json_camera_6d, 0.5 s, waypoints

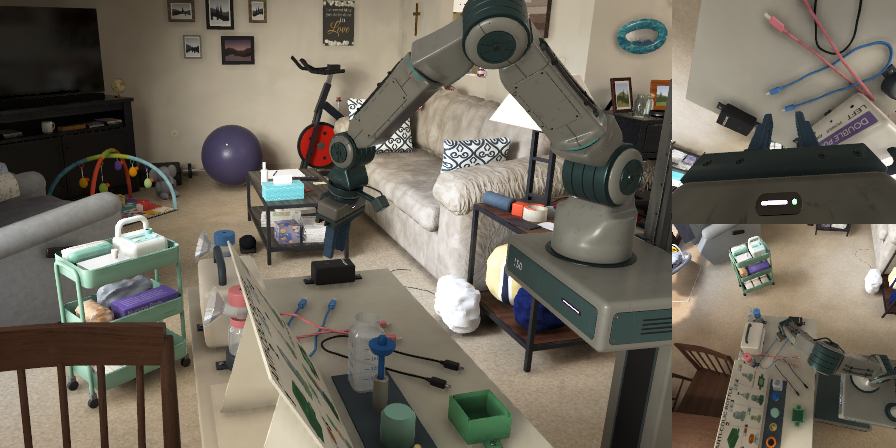R -3 50 1280, -15 86 48, -56 33 -76, 32. Base. Camera 599, 1 -95 -31
{"arm": {"position": [-0.003, 0.050, 1.280], "rotation": [0.811, 0.389, -0.436, -0.564, 0.326, -0.758], "gripper": 0.032}, "base": [0.000, 0.000, 0.000]}

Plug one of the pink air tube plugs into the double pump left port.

{"arm": {"position": [-0.068, 0.114, 1.307], "rotation": [0.124, 0.699, -0.705, -0.992, 0.075, -0.099], "gripper": 0.032}, "base": [0.000, 0.000, 0.000]}
